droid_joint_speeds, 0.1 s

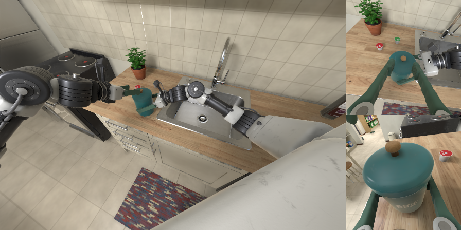R joints 65 26 -38 88 -45 -17 -133, 712 -57 60, 52 72 -47, 81 -58 0, 111. L joints 89 22 -53 105 -63 -39 -84, 668 -18 206, 59 -57 -57, -70 -72 0, 48. Torso joints 478. Camera 180 -29 555, 59 -24 -77, -38 -92 0

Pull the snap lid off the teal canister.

[0.00, 0.00, 0.00, -0.01, 0.00, 0.01, 0.00, 0.18, -0.06, -0.15, -0.09, -0.33, 0.30, -0.03, -0.36, 0.62, 0.000]
